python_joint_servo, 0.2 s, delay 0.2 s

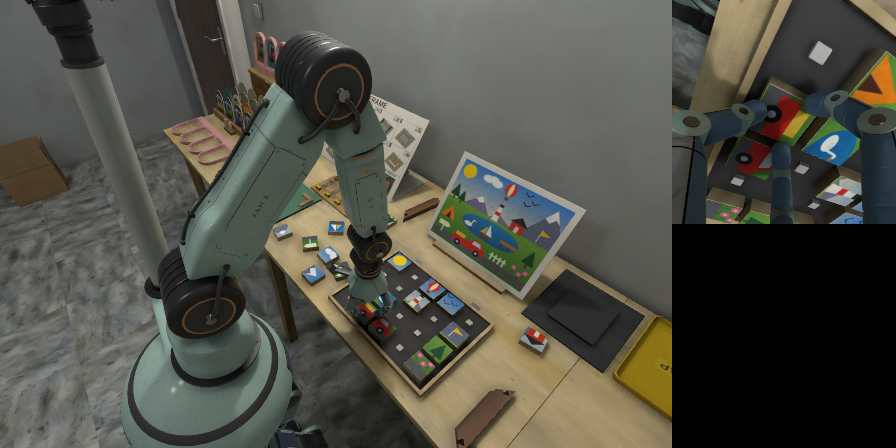R joints 4 28 138 6 7 -15, 308 -19 40, 1 1 -100, 100 9 1, 41, tips 0 -25 145, 28 12 147, -28 13 147. Torso joints 295. Base. Camera 0 -418 805, 36 63 -69, 85 -53 -4
arm.servo_j([0.064, 0.489, 2.408, 0.107, 0.126, -0.259])
arm.gripper.move(0.041)
arm.move_thumb(0.000, -0.025, 0.145)
arm.move_index(0.028, 0.012, 0.147)
arm.move_middle(-0.028, 0.013, 0.147)
torso.move(0.295)
base.move(0.000, 0.000, 0.000)

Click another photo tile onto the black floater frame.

arm.servo_j([0.063, 0.485, 2.409, 0.109, 0.127, -0.260])
arm.gripper.move(0.067)
arm.move_thumb(0.000, -0.041, 0.146)
arm.move_index(0.037, 0.021, 0.147)
arm.move_middle(-0.037, 0.022, 0.147)
